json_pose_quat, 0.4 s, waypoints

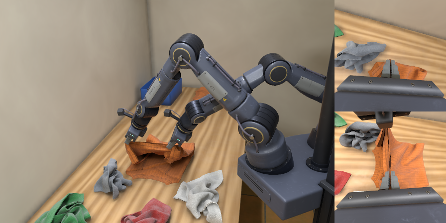R 354 417 156, 48 32 -82, 78 -58 23, 5. L 468 573 156, 48 33 -82, 79 -57 23, 3. Base. Camera -675 774 809, 86 -29 -41, -35 -94 -5
{"right": {"position": [0.354, 0.417, 0.156], "rotation": [0.028, -0.835, -0.459, -0.301], "gripper": 0.005}, "left": {"position": [0.468, 0.573, 0.156], "rotation": [0.028, -0.834, -0.460, -0.302], "gripper": 0.003}, "base": [0.000, 0.000, 0.000]}

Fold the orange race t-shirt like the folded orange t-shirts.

{"right": {"position": [0.359, 0.411, 0.175], "rotation": [0.015, -0.832, -0.462, -0.308], "gripper": 0.000}, "left": {"position": [0.475, 0.569, 0.175], "rotation": [0.024, -0.833, -0.461, -0.304], "gripper": 0.000}}
